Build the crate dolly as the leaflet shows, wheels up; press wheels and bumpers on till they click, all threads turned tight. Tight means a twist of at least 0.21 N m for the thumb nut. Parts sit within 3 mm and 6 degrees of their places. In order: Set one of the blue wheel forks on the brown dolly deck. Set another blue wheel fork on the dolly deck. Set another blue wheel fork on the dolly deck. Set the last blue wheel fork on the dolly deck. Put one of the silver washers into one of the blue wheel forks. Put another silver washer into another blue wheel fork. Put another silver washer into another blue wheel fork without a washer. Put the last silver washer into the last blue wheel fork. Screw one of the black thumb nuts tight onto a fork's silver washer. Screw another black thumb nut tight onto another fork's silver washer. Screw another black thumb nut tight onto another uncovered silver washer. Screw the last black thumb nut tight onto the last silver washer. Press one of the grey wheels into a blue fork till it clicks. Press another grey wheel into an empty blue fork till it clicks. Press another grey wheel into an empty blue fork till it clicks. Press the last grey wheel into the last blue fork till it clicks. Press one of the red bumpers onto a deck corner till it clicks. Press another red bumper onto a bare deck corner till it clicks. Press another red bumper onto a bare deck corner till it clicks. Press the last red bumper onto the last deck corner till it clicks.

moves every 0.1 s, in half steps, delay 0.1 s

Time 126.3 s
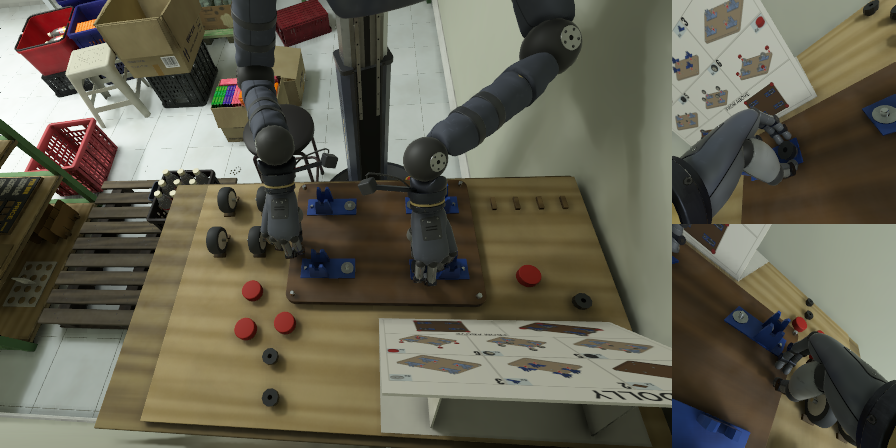C560 R463665334500600499495499400011t515534625i524560625m506560625r490541566l479539560e437632432 L525663317500600499491501600033t516477624i524429625m506429625r490460566l479461560e586603391

Li500506500m500505500
Lt500501500i500506500m500505500
Rt504500500 Li500506500m500505500
Lt500498500i499502500m500501500
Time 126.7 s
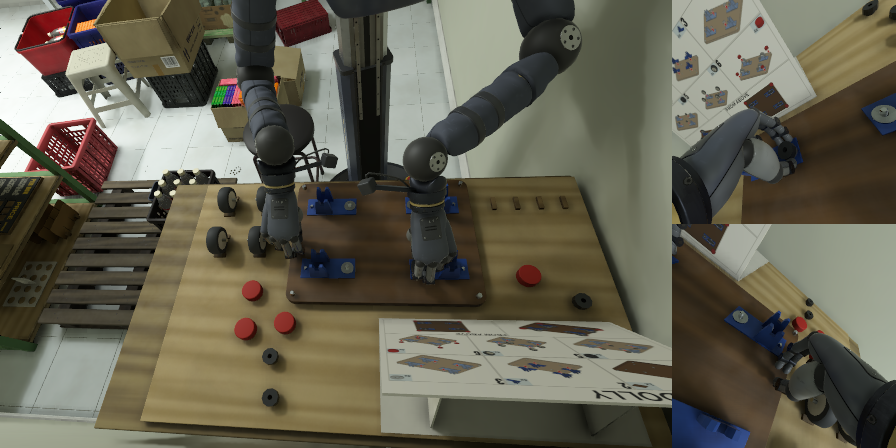C560 R463665334500600499495499400012t515534625i524560625m506561625r490541566l479539560e437632432 L525663316500600499491501600025t515476624i524436626m507435626r490460566l479461560e586603391

Lt502482496i498508497m499507497r500500499l500500498
Lt503469489i497514494m499513493r500500497
L500504496502514500500t504463484i497519492m499517491l501500497
L500502496502554500500t502473490i498515494m500513494r500500497e542478494
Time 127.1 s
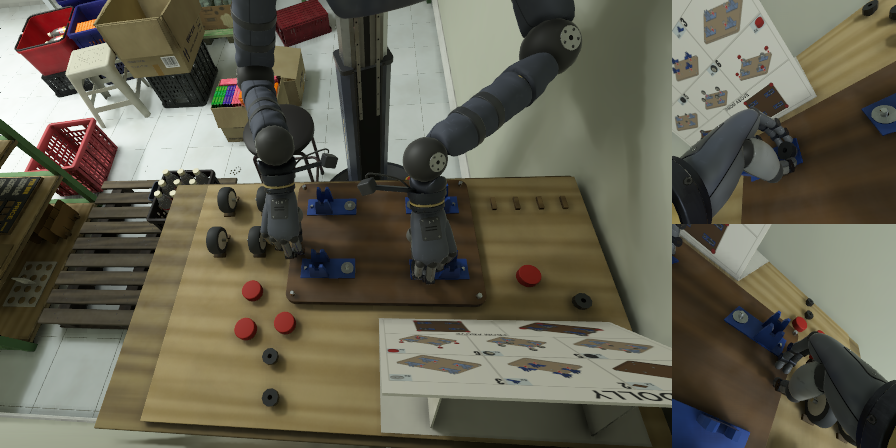C560 R463665334500600499495499400012t515533624i524560625m506561625r490541566l479539560e437632432 L525663317500600499492501600021t516472624i523437625m506436625r490460564l479461558e587603391

L502502496502588500500r500500497l501499497
L500502496500588500500t498470488i498518493m500514494r500500497
L496502498500578502500t496466486i497522492m500514494r500500497l500500498
L494502498500566500500t494466485i497523491m500512494r500499497l500500498
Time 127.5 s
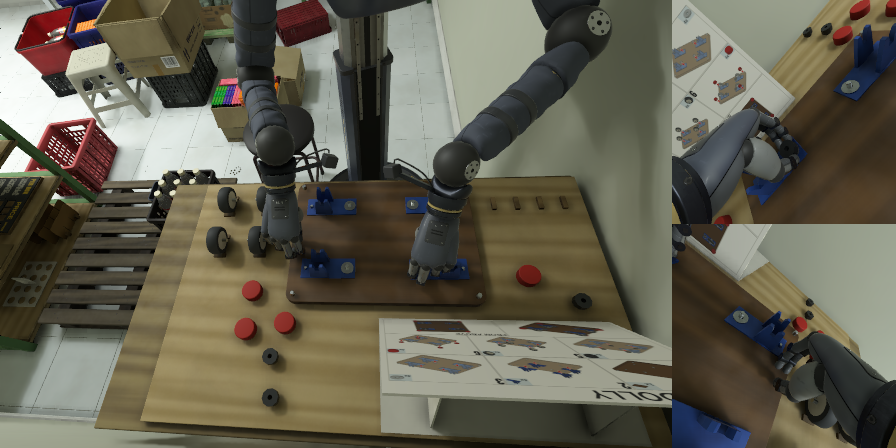C560 R463665333500600499495499400013t514533624i524560625m506561625r490541566l479539560e437632432 L526663316500600500553500585019t522471624i523435626m506440624r490460560l479460554e596596389

L494502498500538500500l500500498
Lt492467485m499510495r500499498l500499498
L492502502502506500500
L492502500502504500500t490467485m500509495r499499499l500499499
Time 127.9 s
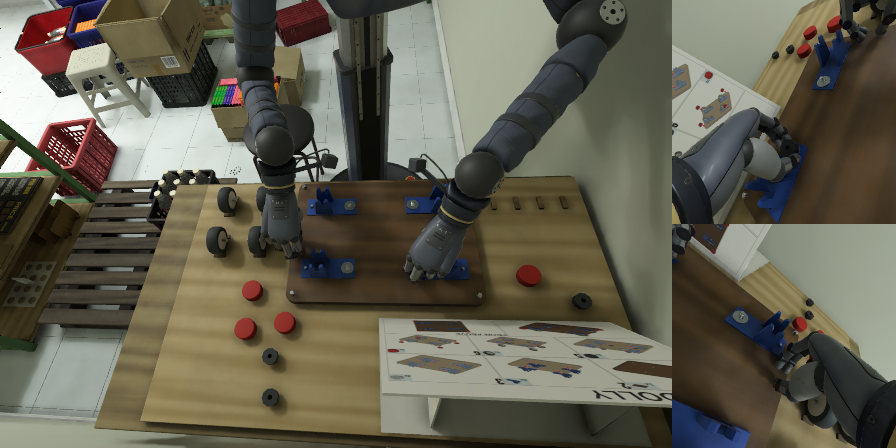C560 R463665333500600499495499400012t515533624i524560625m506561625r490541566l479539560e437632432 L526663316500600499566501575018t523471624i522434626m505441624r490459557l479460552e597594387

Rt505501500
Lt492476491i499517494m501507497r500499499
L494500500t497493498i500505499m500502499r501500500
Lt500501500i500499500m499499500e502492496
Lt500502500i499498500m499498500
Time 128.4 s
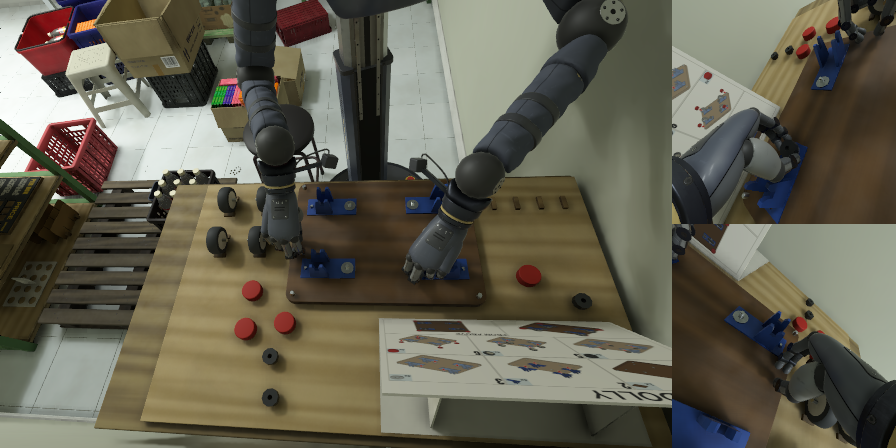C560 R463665333500600499495499400012t515533624i524560625m506561625r490541566l479539560e437632432 L526663316500600500567501575021t524472624i523433626m505440624r491458557l479459551e597593387

L492502500t499503500i499497500m500497500
Lt499504500i500496500m500495500r500501501l500501501
Lt495511500i501490499m501484500r500502503
Rm500499500 Lt494509501i501493500m502482501r499501506l500501505
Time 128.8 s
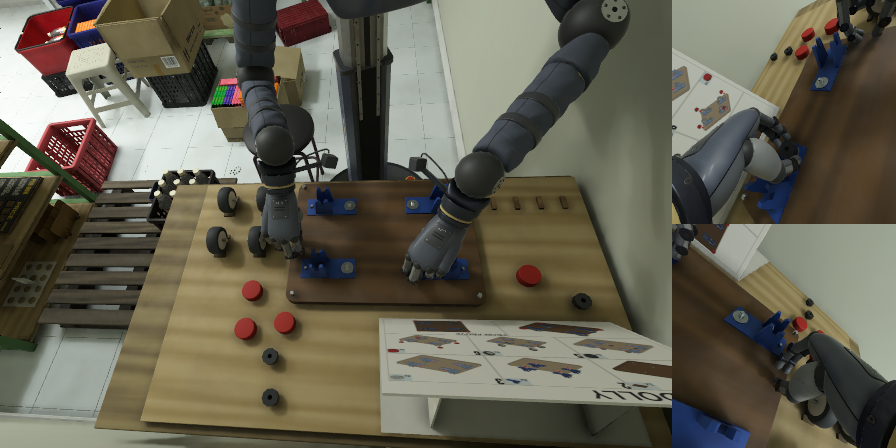C560 R463665333500600499495499400012t515533624i524560625m506561625r490541566l479539560e437633432 L525663316500600500567501574033t522478624i522427626m504432624r491460558l478460552e597593387

Rt505501501 Lt494506501m502489501r499500504
Li501499500m501498501r500501503
L500500496t497492500i501505500m500505500r500500504l501501504
L500482496t498486500i501513500m500512500
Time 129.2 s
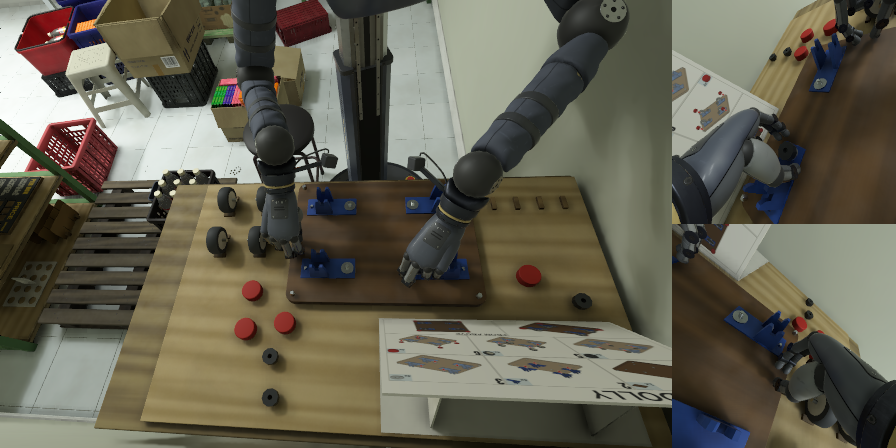C560 R463665334500600499495499400011t515534625i524560625m506560625r490541566l479539560e437633432 L525663317500600500567500574044t516482625i524424626m506423625r490461564l479461557e597593387

Rm500501500 L500464494t499487500i500513500m500512500
L502456494t500490500m500512500
L502460496t500496500i500506500m500505500
L500480496t500497500i500504500m500505500
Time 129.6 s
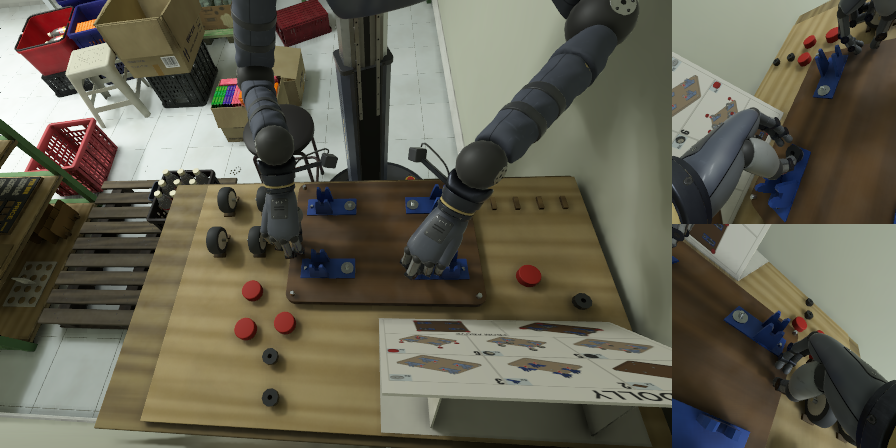C560 R462665334500600499495499400012t515534625i524560625m506561625r490541566l479539560e437633432 L525654317500600500567500574017t515469625i524436626m506436625r490460566l479461560e600589386

L498496494t501488496i499507498m500505498r500500499l500499499
Rt504500500 Lt500498499i500501499m500501499r500500501l500499500
Lt500502500i500499500m500500501
Lm500499501r500500501l500500501
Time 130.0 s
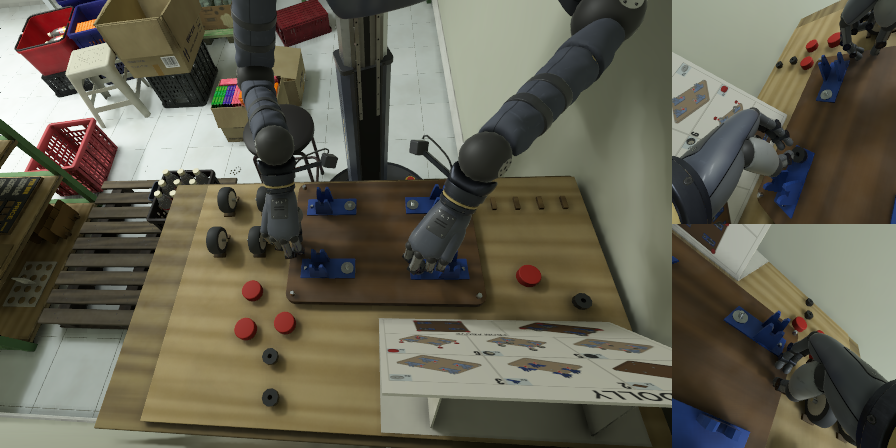C560 R462665334500600499495499400012t515534624i524560625m506561625r490541566l479539560e437633432 L525653316500600500567500574007t515462623i523441625m506440624r490460566l479461559e600588386

L498502498
L494500500500504502500
L492496502502506502500e498514508
L488492505502508502500e495526512
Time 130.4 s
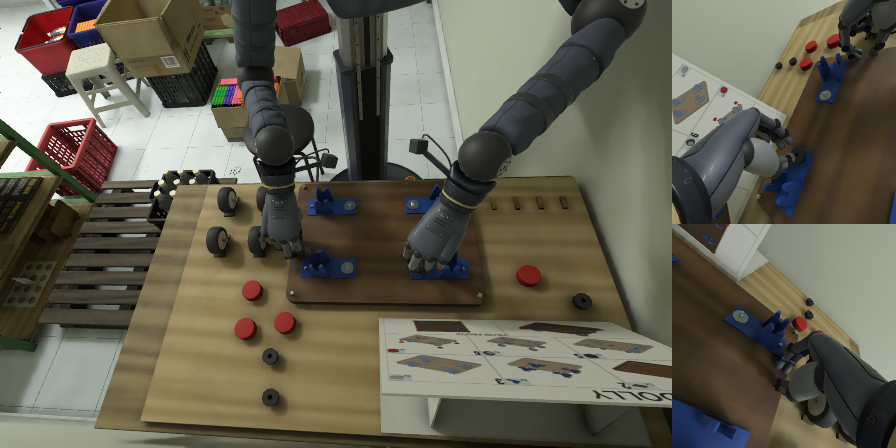C560 R463665333500600499495499400012t515533624i524560625m506561625r490541566l479539560e437632432 L524652317499600500569501572012t515466624i523440625m506440625r490460567l479461560e600590386

L486490507502512504500e495530514
L488486509502514506500e495536518
L494484508502516508500e493542524
L500482510500518510500e493544528
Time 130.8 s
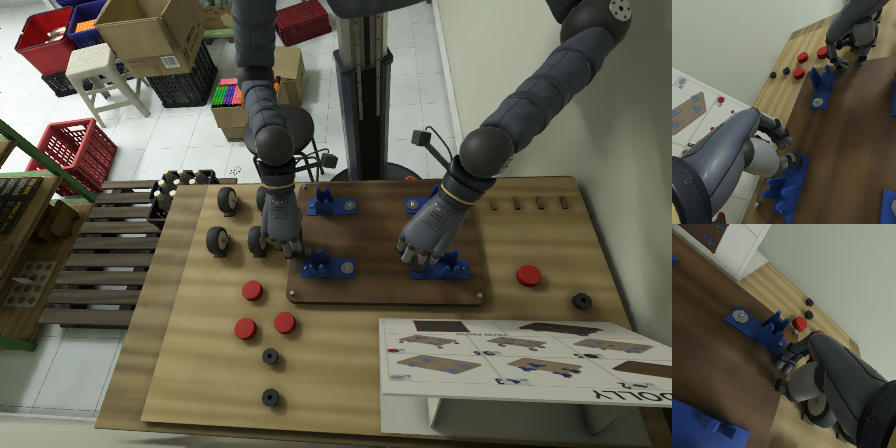C560 R463665334500600499495499400012t515533624i524560625m506561625r490541566l479539560e437632432 L522649320495600501575503566012t515467624i523440625m506440625r490460567l479461560e598597391

Rt503500501 L508482510500520510500e493546530
L520484509498520510500e491548534
L528486511497520512500e492548538
L540492510497520512500e490548542
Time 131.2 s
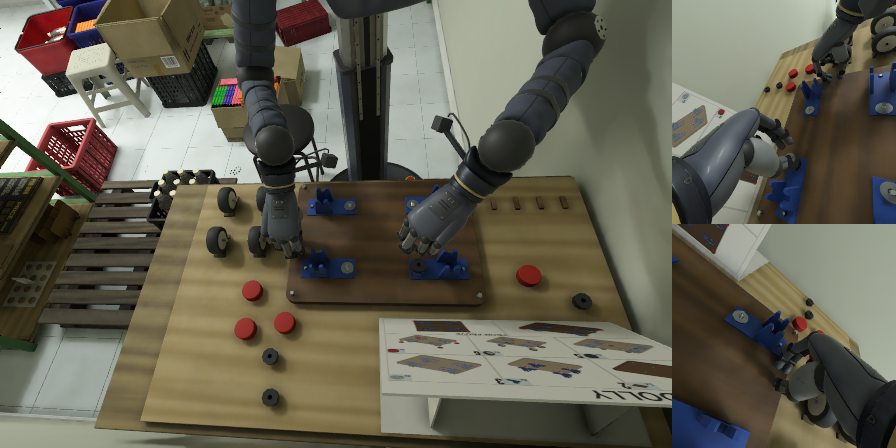C560 R463665333500600499495499400012t515533625i524560625m506561625r490541566l479539560e437632432 L524644323487599501583510554012t515467624i523440625m506440625r490460567l479461560e597608398

L549498512495518512500e490546542
L555502514493518512500e492542544
L561506515491516512500e492538544
L563512517490512510500e492536544
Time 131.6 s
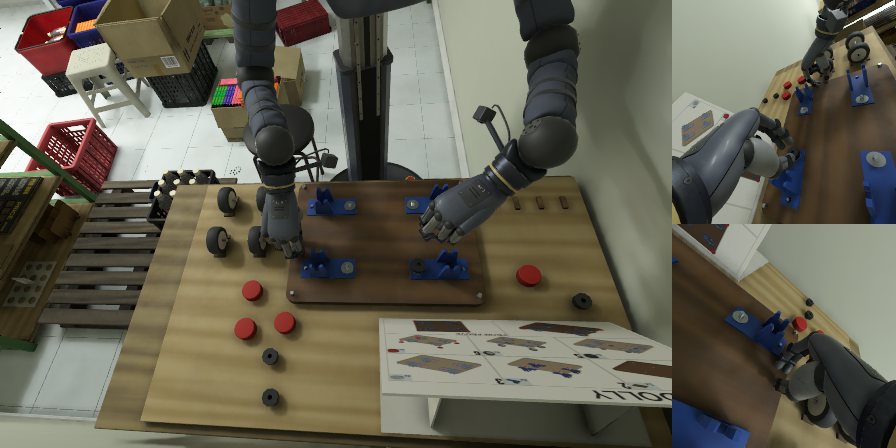C560 R463665333500600499495499400012t515533625i524560625m506561625r490541566l479539560e437632432 L537643328476597497589523540012t515467624i523440625m506440625r490460567l479461560e595617408

L561514517490510510500e492530540
Rt504500500 L557516520490510508500e492526536
L551518518492508506500e493520532
L541516514494506504500e495516526
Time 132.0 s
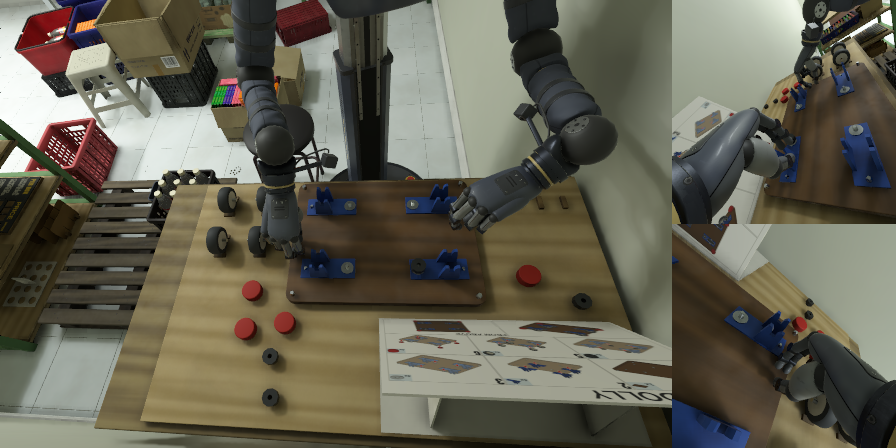C560 R463665334500600499495499400012t515533624i524560625m506561625r490541566l479539560e437632432 L550646333469595491589532531012t515467624i523440625m506440625r490460567l479461560e593623417

L528512511494504502500e497512518
L516508505e499508512
L508504500500500500500
L502504496
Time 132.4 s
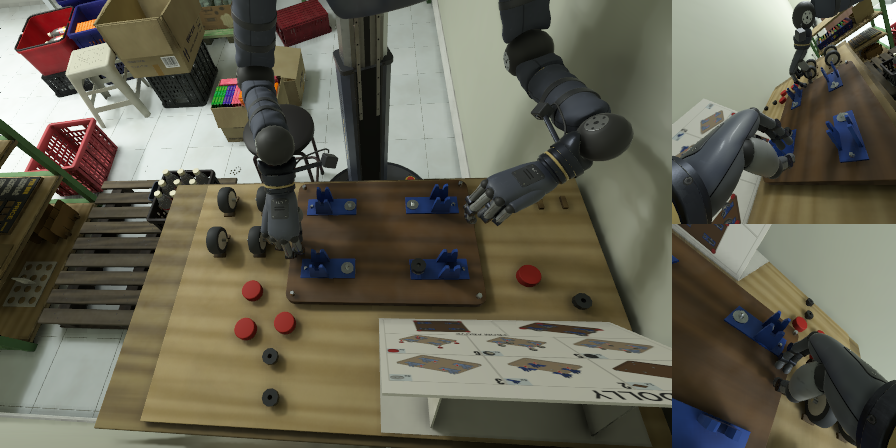C560 R463665334500600499495499400012t515534624i524560625m506561625r490541566l479539560e437633432 L554647335468594489589534529012t515467624i523440625m506440625r490460567l479461560e593625420

hold
hold
L498508494
L498540494e518496505
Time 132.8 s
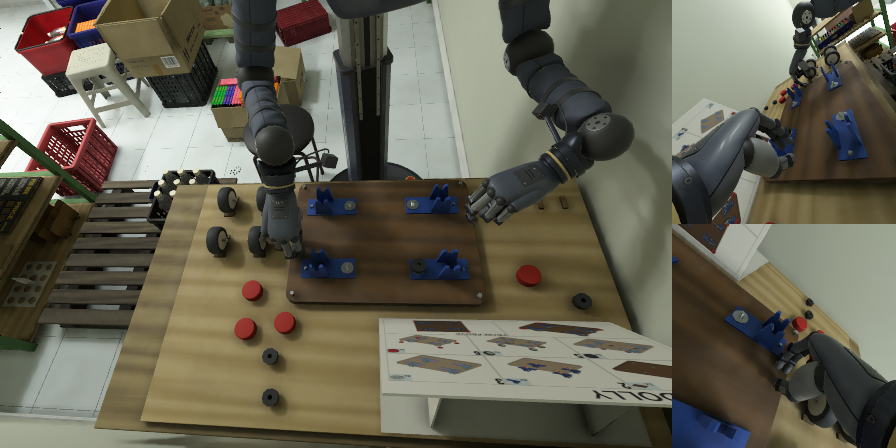C560 R463665334500600499495499400012t515533624i524560625m506561625r490541566l479539560e437633432 L554648335468594489589534529012t515467624i523440625m506440625r490460567l479461560e593625420

L498570496e532492509
L502554496e522494505
Le508498502
hold
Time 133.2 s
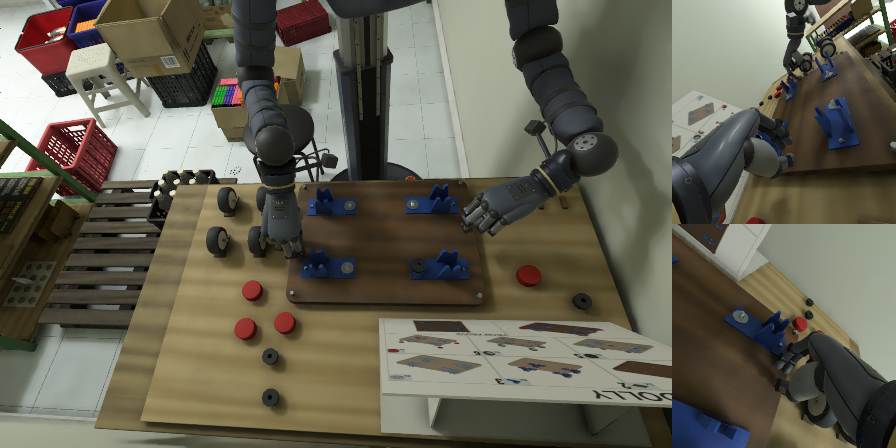C560 R463665334500600499495499400012t515533624i524560625m506561625r490541566l479539560e437632432 L554657335468594489589534529012t515467624i523440625m506440625r490460567l479461560e597624421

L498502496
R500520500t503495501i500505500m500504500
R500496500t503485500i500513500m500513500
R500470494t503479500i500515500m500515500
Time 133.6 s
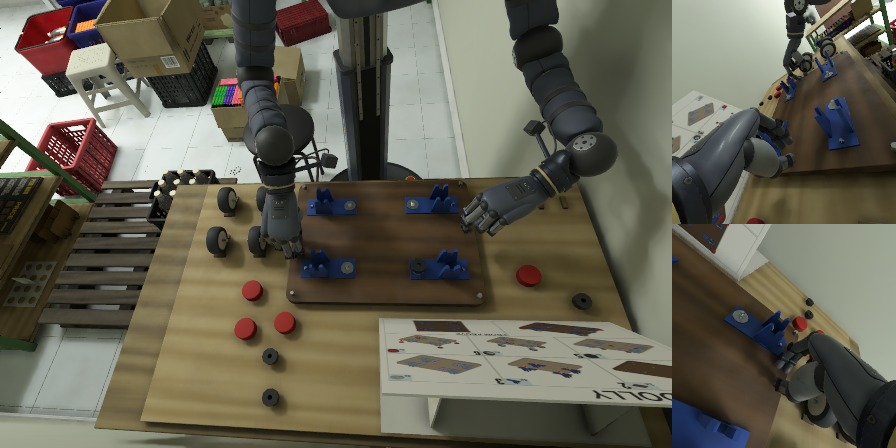C560 R463664333500600500495500400029t518525625i524569625m506569625r490541566l479539560e437632432 L554658334468594489589534529012t515467624i523440625m506440625r490460567l479461560e597624421

R492462460498486500500t500483500
R485472429498472500500t498495500
R478484413500468500500t497502500
R478494407500466500500
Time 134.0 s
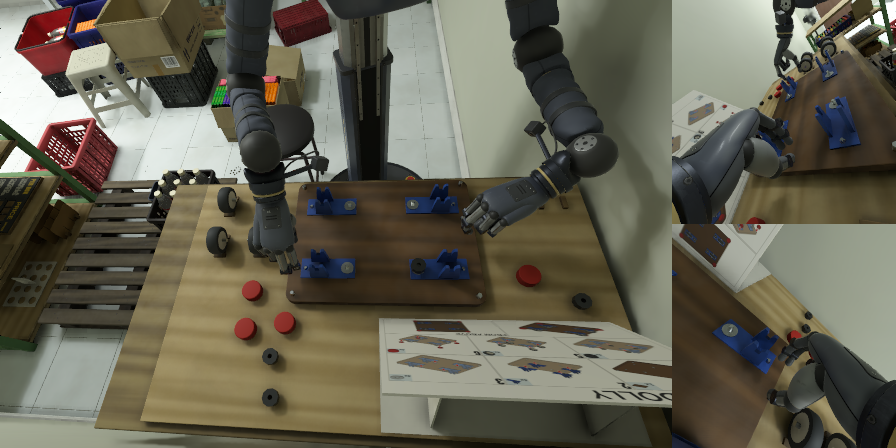C560 R460659321500600500511500401046t516515624i524576625m506576625r490541566l479539560e431630418 L554657335468594489589534529012t515467624i523440625m506440625r490460567l479461560e597624421

R480498407500464500500
R482498407500464500500
R480498409498466500500
R480502409498466498500
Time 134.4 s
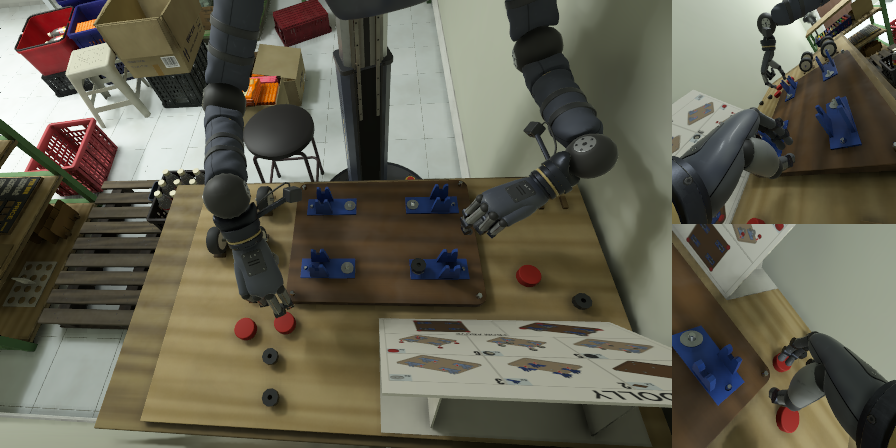C560 R455659300500600500537500407044t515517624i524576625m506576625r490541566l479539560e426621397 L554657334468594489589534529012t515467624i523440625m506440625r490460567l479461560e597624421

R480506409498464498500
R482506411498466500500
R485510421500472500500
R489514438500476500500
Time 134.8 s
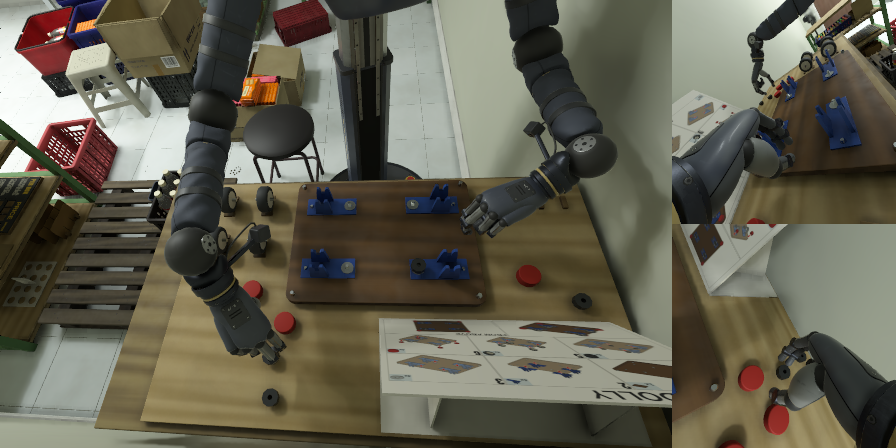C560 R451660280501600500559500419044t515517624i524576625m506576625r490541566l479539560e430611377 L554657334468594489589534529012t515467624i523440625m506440625r490460567l479461560e597624421

R495510468498486500500
R498504492
hold
hold
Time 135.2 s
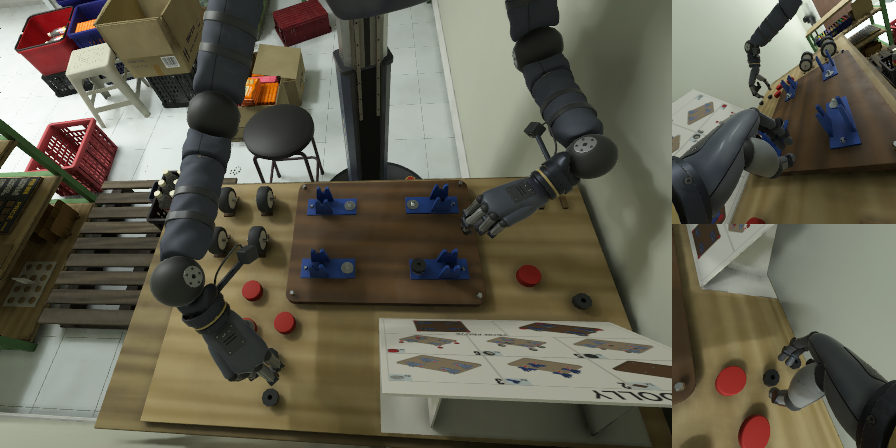C560 R451661276501600500564499423044t515517624i524576625m506576625r490541566l479539560e433607371 L554657334468594489589534529012t515467624i523440625m506440625r490460567l479461560e597624421

hold
hold
hold
hold
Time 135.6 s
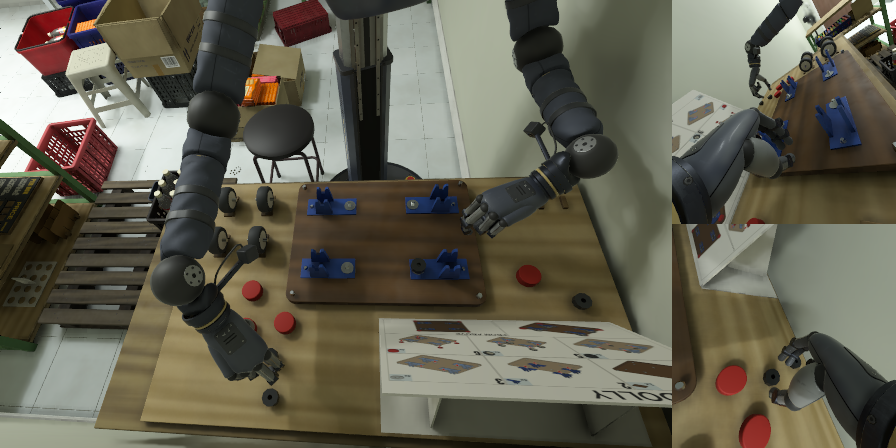C560 R451661276501600500564499423044t515517624i524576625m506576625r490541566l479539560e433607372 L554657334468594489589534529012t515467624i523440625m506440625r490460567l479461560e597624421

R500500500
hold
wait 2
R502514502
R504528502502500502500
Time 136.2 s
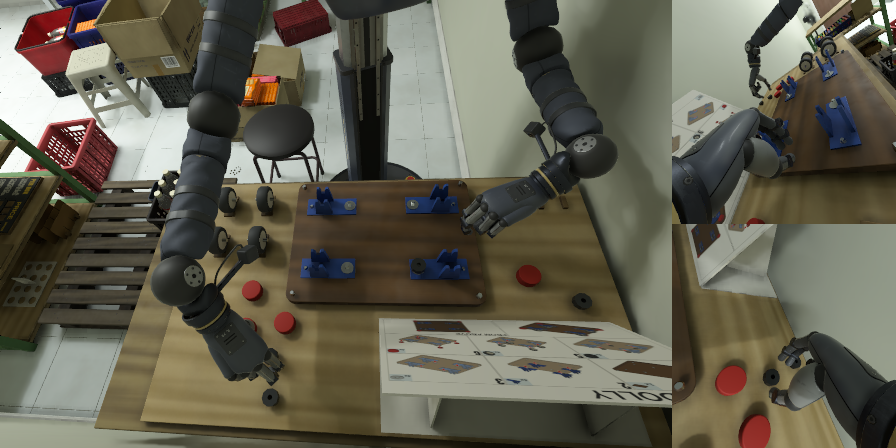C560 R451663276500600500564499423044t515517624i524576625m506576625r490541566l479539560e433607371 L554657334468594489589534529012t515467624i523440625m506440625r490460567l479461560e597624421

R504532502
R502526500
R500518500
R500510500
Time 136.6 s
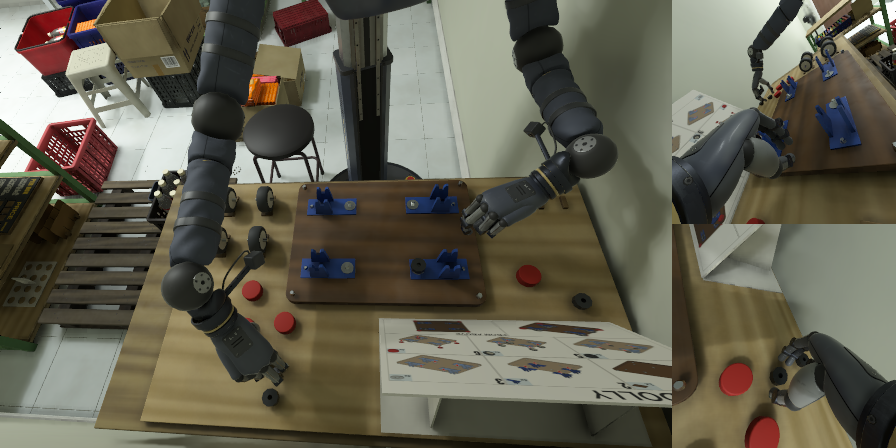C560 R451668276500600501564501423044t515517624i524576625m506576625r490541566l479539560e436607370 L554657334468594489589534529012t515467624i523440625m506440625r490460567l479461560e597624421

hold
R500500500
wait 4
R498498500
hold
